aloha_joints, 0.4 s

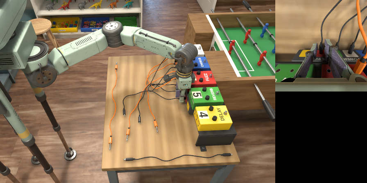R joints -33 98 86 77 -95 -93 -43, 838 -64 58, 5 0 -100, 3 100 0, 21. Torso joints 612. Base. Camera 583 -745 843, 5 68 -73, 100 -8 0
[-0.572, 1.716, 1.505, 1.338, -1.662, -1.626, -0.744, 0.17, 0.612, 0.000, 0.000, 0.000]

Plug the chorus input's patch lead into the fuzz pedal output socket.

[-0.571, 1.820, 1.439, 1.326, -1.751, -1.716, -0.752, 0.13, 0.611, 0.000, 0.000, 0.000]
